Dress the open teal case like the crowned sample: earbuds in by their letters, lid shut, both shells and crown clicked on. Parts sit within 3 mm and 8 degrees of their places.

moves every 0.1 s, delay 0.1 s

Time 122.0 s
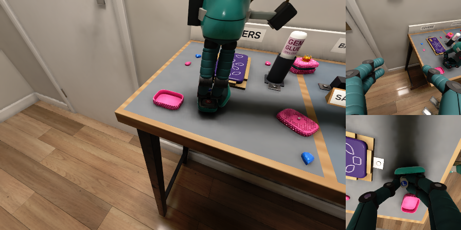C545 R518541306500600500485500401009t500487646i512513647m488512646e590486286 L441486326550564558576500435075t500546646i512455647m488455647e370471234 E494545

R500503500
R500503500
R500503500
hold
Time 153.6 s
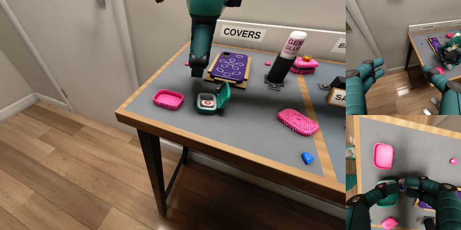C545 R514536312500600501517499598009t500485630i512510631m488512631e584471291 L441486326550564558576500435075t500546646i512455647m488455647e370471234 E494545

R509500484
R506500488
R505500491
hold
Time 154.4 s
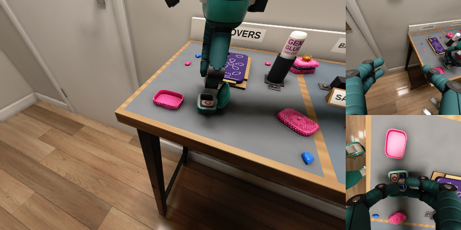C545 R518536305501600501518499598009t500485630i512510631m488512631e590471289 L441486326550564558576500435075t500546646i512455647m488455647e370471234 E494545

hold
R500502500
R500504500500501500500
R500507501
R500508501499501501500
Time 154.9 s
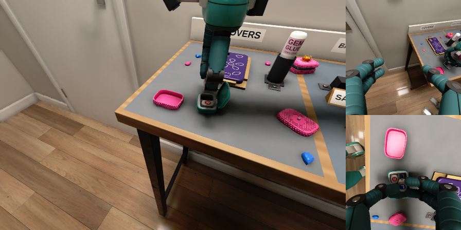C545 R518537304501600500518499598009t500485630i512510631m488512631e590472289 L441486326550564558576500435075t500546646i512455647m488455647e370471234 E494545

R500509500
R500509500500501500500
R499509500
R499507500
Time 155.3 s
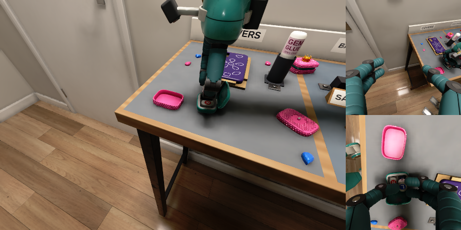C545 R518541305500600500519500598009t500485630i512510631m488512631e590474289 L441486326550564558576500435075t500546646i512455647m488455647e370471234 E494545

R500505500
R501503500
hold
hold
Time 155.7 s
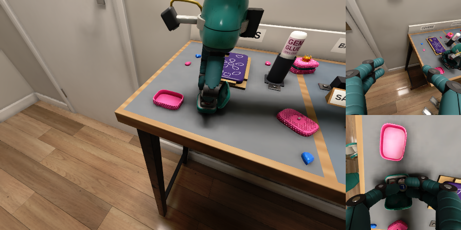C545 R518543305500600500520500598009t500485630i512510631m488512631e590475289 L441486326550564558576500435075t500546646i512455647m488455647e370471234 E494545

R500500500
hold
R500501500
R500503500
R500505500
R500505500
R500505500
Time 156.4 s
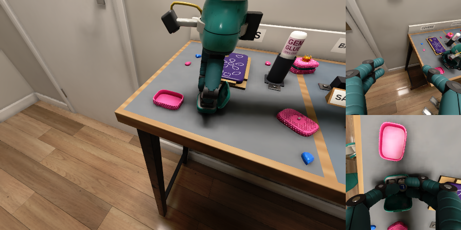C545 R518544305500600500520500598009t500485630i512510631m488512631e590476289 L441486326550564558576500435075t500546646i512455647m488455647e370471234 E494545

hold
hold
hold
R500501500
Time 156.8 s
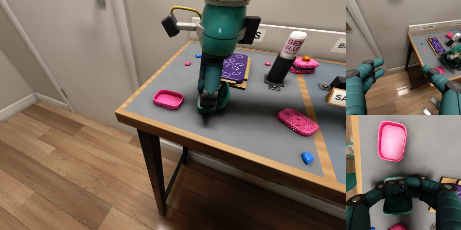C545 R518545305500600500519500598009t500485629i512510631m488512631e590476289 L441486326550564558576500435075t500546646i512455647m488455647e370471234 E494545

R500500500t500504498i500497499m500496499
Rt500501500i500499500m500499500
Rt500499500i500501500m500501500
Rt500497500i500502500m500502500
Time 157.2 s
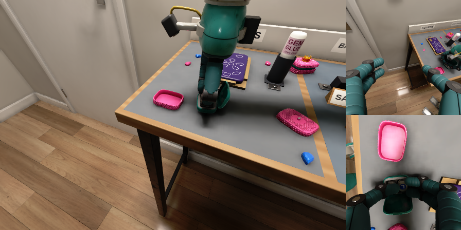C545 R518545305500600500519500598009t500485629i512510631m488512631e590476289 L441486326550564558576500435075t500546646i512455647m488455647e370471234 E494545

Rt500496500i500504500m500504500
Rt500496500i500504500m500504500
Rt500497500
Rt500497500
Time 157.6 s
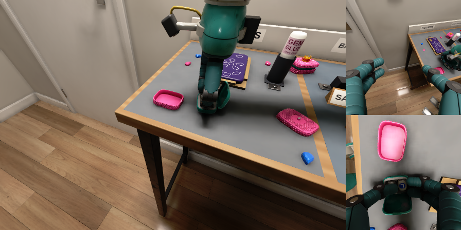C545 R518545305500600500520500598015t500482629i512514631m488515631e590476289 L441486326550564558576500435075t500546646i512455647m488455647e370471234 E494545

hold
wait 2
Rt500500501
hold
hold
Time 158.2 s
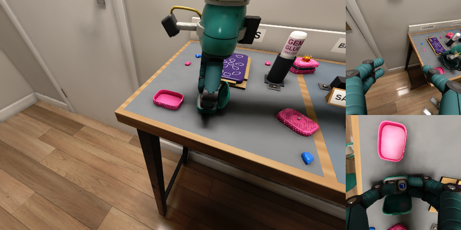C545 R518545305500600500520500598019t500479629i512515631m488516631e590476289 L441486326550564558576500435075t500546646i512455647m488455647e370471234 E494545

hold
R500497500
R500493500
R500488500500499500500t500502500i500502499m500501499
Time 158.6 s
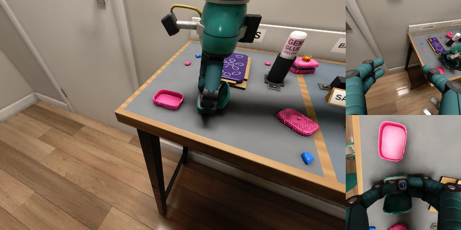C545 R518544305500600500520500598019t500479630i512515631m488516631e590476289 L441486326550564558576500435075t500546646i512455647m488455647e370471234 E494545

R500486500
R500483500500498500500t500502500
R499481500500498500500i500501500
R499481499500498500500t500501500
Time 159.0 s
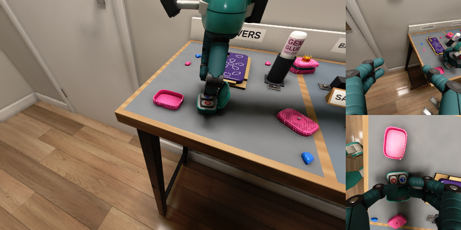C545 R518538305500600500517500598018t500481630i512517630m488517630e590473289 L441486326550564558576500435075t500546646i512455647m488455647e370471234 E494545

R500483497500498500500
R500486495
R500490494500499500500
R500493494500499500500
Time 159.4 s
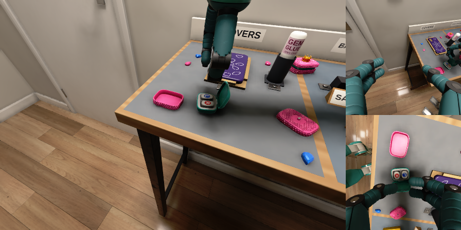C545 R518531303500600500515500599018t500482630i512517630m488517630e591469289 L441486326550564558576500435075t500546646i512455647m488455647e370471234 E494545

R500496495
R500498498
hold
hold
hold
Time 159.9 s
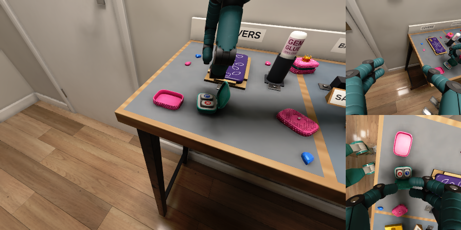C545 R518529302500600500514500599018t500482630i512517630m488517630e591468289 L441486326550564558576500435075t500546646i512455647m488455647e370471234 E494545

Rt500494506i500507506m500506506
Rt500477516i500524516m500524516
Rt500458517i500544517m500544517
Rt500456510i500548509m500548509
Rt500467501
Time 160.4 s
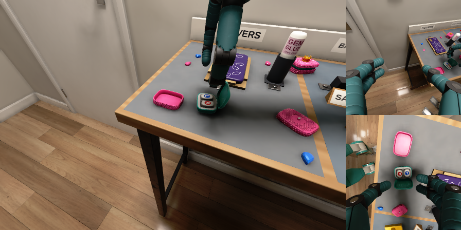C545 R518530302500600500514500599063t500460645i512540646m488541646e591468289 L441486326550564558576500435075t500546646i512455647m488455647e370471234 E494545

Rt500481497i500516497m500516497
hold
hold
R501500498t500504500i500497500m500497500
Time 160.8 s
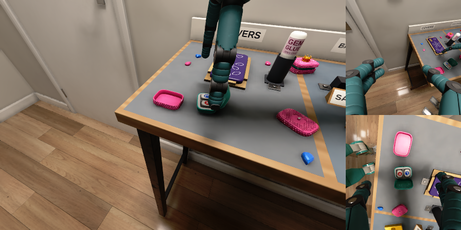C545 R518530302500600500514500599126t500426646i512573647m488573647e591468289 L441486326550564558576500435075t500546646i512455647m488455647e370471234 E494545

R503500497t500512500i500488500m500488500
R504501496i500488500m500488500
R504501496t500510499i500489499m500490499
R505501496t500507499i500489499m500489499
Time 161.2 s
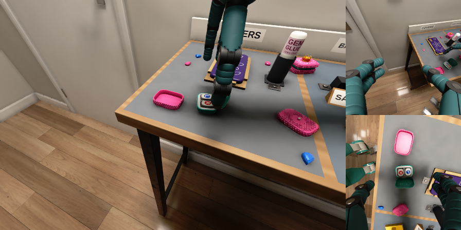C545 R519530300500600500514500599111t500435646i512563647m488563647e592468289 L441486326550564558576500435075t500546646i512455647m488455647e370471234 E494545

R506501495t500506500i500489500m500489500
R506501494t500505500i500488500m500488500
R506501494t500506500i500487500m500487500
R506501494t500508500i500488500m500488500
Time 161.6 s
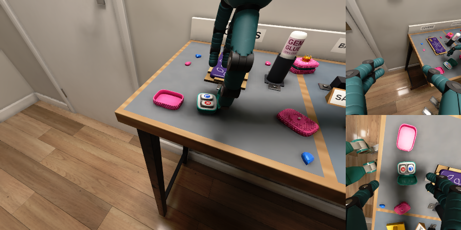C545 R521530298500600500514500599090t500443646i512550647m488550647e595468288 L441486326550564558576500435075t500546646i512455647m488455647e370471234 E494545

R506501494t500509500i500489500m500489500
R506501494t500509500i500495500m500495500
R506501495t500509500i500496500m500495500
R506501495t500509500
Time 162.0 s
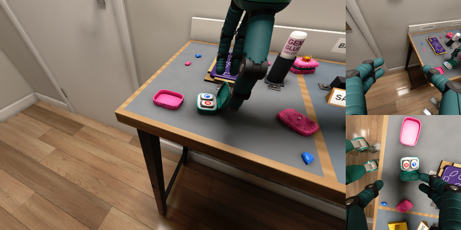C545 R524531296500600500514500599067t500453646i512537646m488538647e598468286 L441486326550564558576500435075t500546646i512455647m488455647e370471234 E494545

R506502494t500499500m500498500
R506502494t500502500i500495500m500496500
R506501495t500504500i500499500m500499500
R506501495t500505500
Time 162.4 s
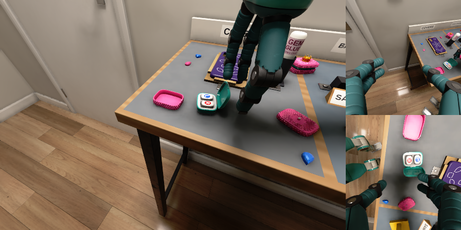C545 R526531293500600500514500599060t500458646i512535647m488535647e600468285 L441486326550564558576500435075t500546646i512455647m488455647e370471234 E494545

R507502495t500501500i500501500
R507503496t500502500i500501500m500501500
R507504498
R506505499
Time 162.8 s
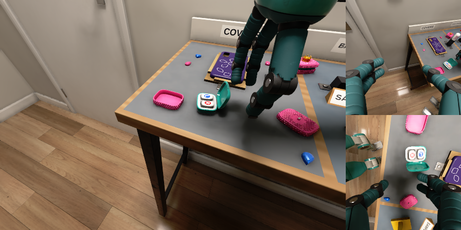C545 R529532291500600500514500599055t500462646i512534647m488534647e603468283 L441486326550564558576500435075t500546646i512455647m488455647e370471234 E494545

R504506499
R503508500
R502509500
R500508500
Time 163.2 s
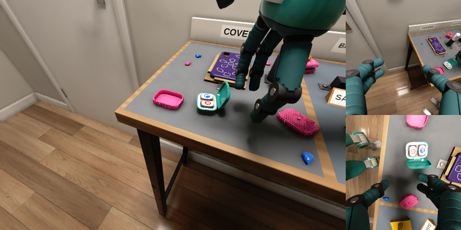C545 R531535291500600500514500599054t500464646i512535647m488535647e605469282 L440486326550564558576500435075t500546646i512455647m488455647e370471234 E494545

R497506500
R496503501500499500500
R494501501
R491497501
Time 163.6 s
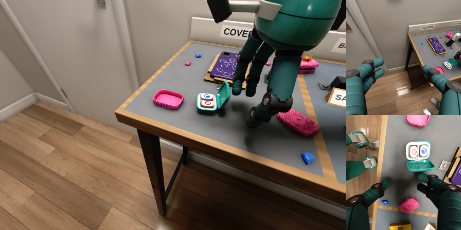C545 R531537291500600500514500599054t500464646i512535647m488535647e604471282 L441486326550564558576500435075t500546646i512455647m488455647e370471234 E494545

R488494501
R486495502
R486498502
R486501502
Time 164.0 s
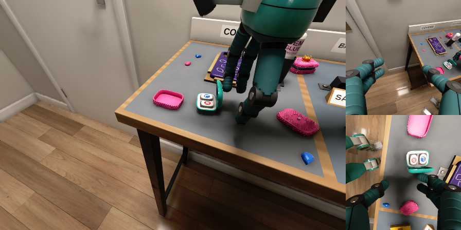C545 R526536292500600500513500599054t500464646i512535647m488535647e600471285 L440486326550564558576500435075t500546646i512455647m488455647e370471234 E494545

R487502502
R488504501
R490505501
R492506501
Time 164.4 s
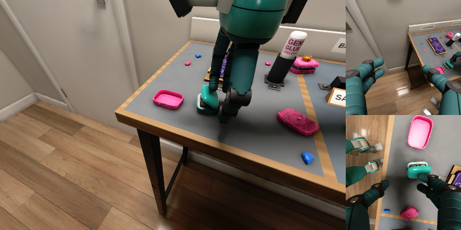C545 R520536292500600500514500599054t500464646i512535647m488535647e594473287 L441486326550564558576500435075t500546646i512455647m488455647e370471234 E494545

R494505501
R496505501
R498504501
R499503500
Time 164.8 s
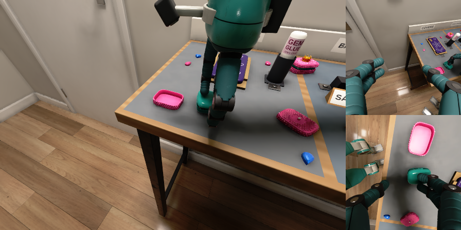C545 R517539293500600500513500599054t500464646i512535647m488535647e591474288 L441486326550564558576500435075t500546646i512455647m488455647e370471234 E494545

hold
hold
R500490500t500497500i500504500m500503500
R500479502m500504500
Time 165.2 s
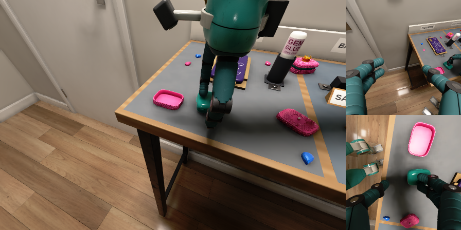C545 R517539293500600500513500599054t500464646i512535646m488535647e591475288 L441486326550564558576500435075t500546646i512455647m488455647e370471234 E494545

R501471509i500503500m500503500
R502474516i500501500
R503493519
R503514517
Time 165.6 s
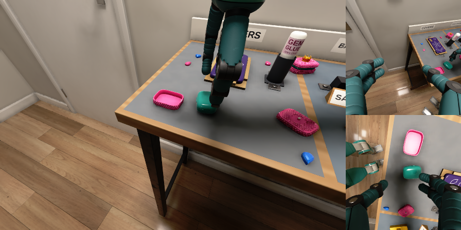C545 R518529297500600500513500599060t500461646i512538646m488538647e592469289 L441486326550564558576500435075t500546646i512455647m488455647e370471234 E494545

R502522511
R500517504
R500509501
R500503500
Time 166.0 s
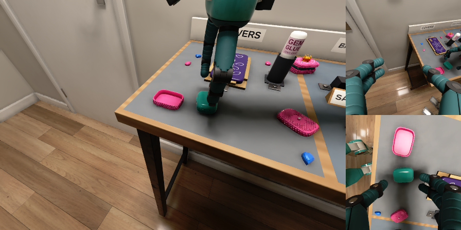C545 R518536301500600500513500599060t500461646i512538646m488538647e591472289 L441486326550564558576500435075t500546646i512455647m488455647e370471234 E494545

hold
hold
R500502500500501500500
R499504500
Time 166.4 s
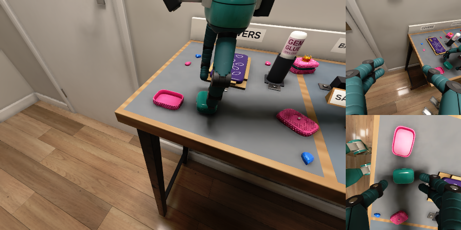C545 R518537301500600500513500599060t500461646i512538646m488538647e591473289 L441486326550564558576500435075t500546646i512455647m488455647e370471234 E494545

R499506500500501500500
R499508500
R499509500
R499509500
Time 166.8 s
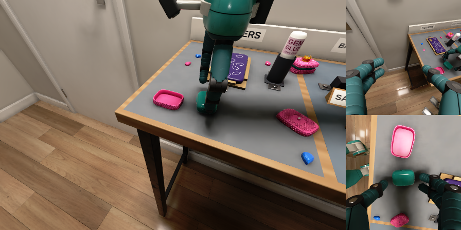C545 R518539301500600500515500599060t500461646i512538646m488538647e591474289 L441486326550564558576500435075t500546646i512455647m488455647e370471234 E494545

R500508500
R500507500t500504500i500496500m500496500
R500505500t500505500i500495500m500495500
R500504500t500505500i500495500m500495500
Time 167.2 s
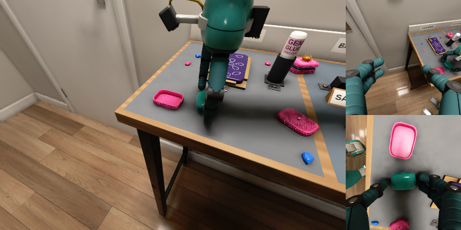C545 R518542301500600500515500599059t500461646i512537647m488537647e591476288 L441486326550564558576500435075t500546646i512455647m488455647e370471234 E494545

Rt500505500i500495500m500495500
Rt500506500i500495500m500495500
Rt500506500i500495500m500495500
Rt500501500i500499500m500499500
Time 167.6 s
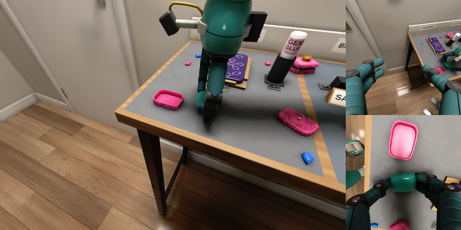C545 R518544301500600500515500599047t500468646i512532647m488531647e590476288 L441486326550564558576500435075t500546646i512455647m488455647e370471234 E494545

Rt500505498i500497499m500497499
Rt500509497i500494498m500494498
Rt500512497i500491498m500491498
hold
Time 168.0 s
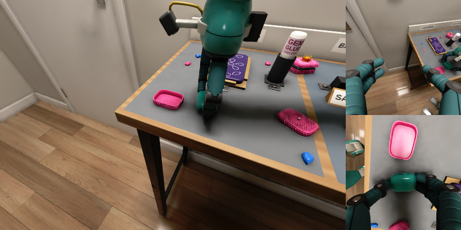C545 R518543301500600500515500599044t500469645i512531646m488531646e590476288 L441486326550564558576500435075t500546646i512455647m488455647e370471234 E494545

R500498500
R500490500
R500482500500502500500
R499482500500510500500
R499486500500518500500
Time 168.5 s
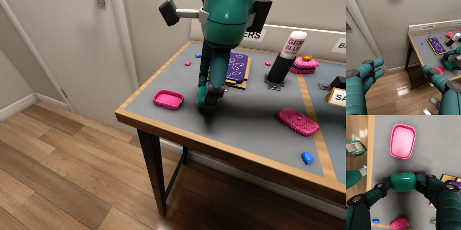C545 R518540301500600500516500599044t500470645i512530646m488530646e591474288 L441486326550564558576500435075t500546646i512455647m488455647e370471234 E494545

R497486499500526500500
R496485499500530500500
R493485499499532500500
R490485499499533500500
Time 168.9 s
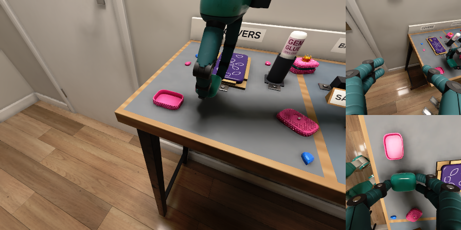C545 R517533301500600500549500587044t500470645i512530646m488530646e590472289 L440486326550564558576500435075t500546646i512455647m488455647e370471234 E494545

R487488498500534500500
R485491498500534500500
R484494498500534500500
R483497498500534500500
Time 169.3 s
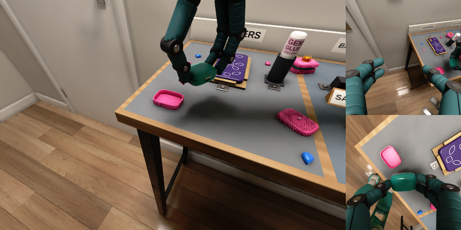C545 R512528301500600500585500553044t500470645i512530646m488530646e585471291 L441486326550564558576500435075t500546646i512455647m488455647e370471234 E494545

R482500497500534500500
R483501497500533500500
R484502498500532500500
R486502498500529500500
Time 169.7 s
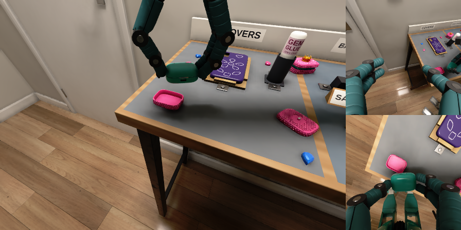C545 R504527300500600500600500506044t500470645i512530646m488530646e578472293 L441486326550564558576500435075t500546646i512455647m488455647e370471234 E494545

R488503499500524500500
R491504499500520501500
R494505499500516501500
R497504500500511500500
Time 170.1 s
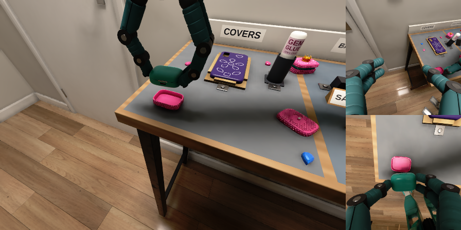C545 R499529299500600500595500469044t500470645i512530646m488530646e573474293 L441486326550564558576500435075t500546646i512455647m488455647e370471234 E494545

R499503500500505500500
R500501500500502500500
hold
hold
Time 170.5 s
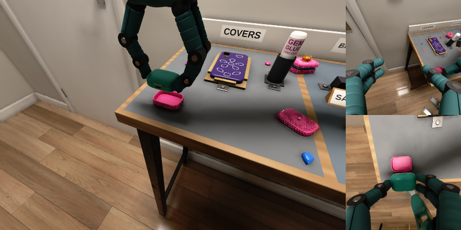C545 R498530299500600500591500459044t500470645i512530646m488530646e572475293 L441486326550564558576500435075t500546646i512455647m488455647e370471234 E494545

R501502504
R503505509
R505509514500499500500
R505511515
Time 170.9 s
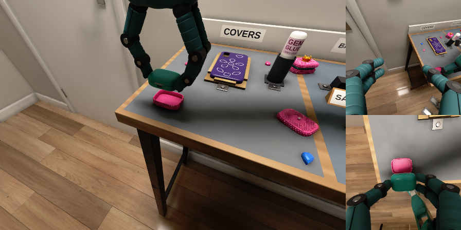C545 R499531301500600500591500459044t500470645i512530646m488530646e572475293 L440486326550564558576500435075t500546646i512455647m488455647e370471234 E494545

R503514510
R501515505
R500513501
R500509500
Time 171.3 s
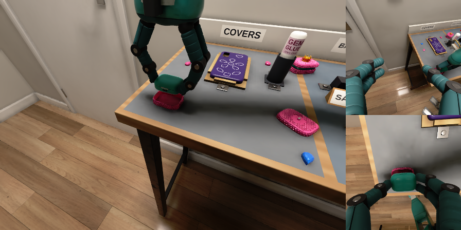C545 R500537305500600500591500460044t500470645i512530646m488530646e573478292 L440486326550564558576500435075t500546646i512455647m488455647e370471234 E494545

R500504500
hold
hold
R500501500
R501503500
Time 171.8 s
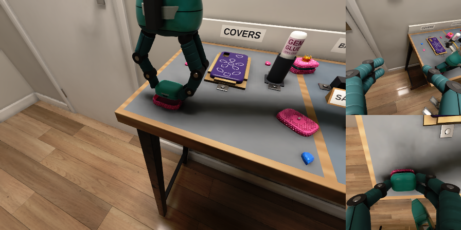C545 R500539305500600500591500460044t500470645i512530646m488530646e573479292 L441486326550564558576500435075t500546646i512455647m488455647e370471234 E494545

R501505500
R500506501
R500506500
R500505500
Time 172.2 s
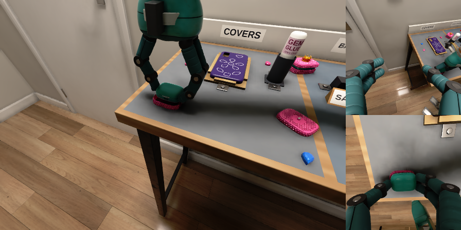C545 R500541305500600500591500460044t500470645i512530646m488530646e573480292 L441486326550564558576500435075t500546646i512455647m488455647e370471234 E494545

R500504500
hold
hold
hold
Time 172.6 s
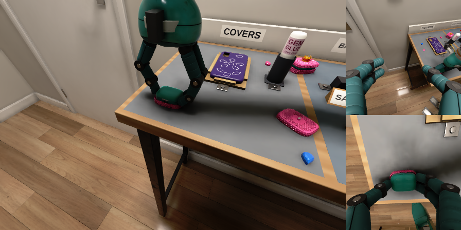C545 R500543305500600500591500460043t500470645i512530646m488530646e573481292 L441486326550564558576500435075t500546646i512455647m488455647e370471234 E494545

Rt500505499i500496499m500496499
Rt500499500i500501500m500501500
Rt500498500i500502500m500502500
Rt500497500i500503500m500503500
Rt500497500i500504500m500504500
Rt500497500
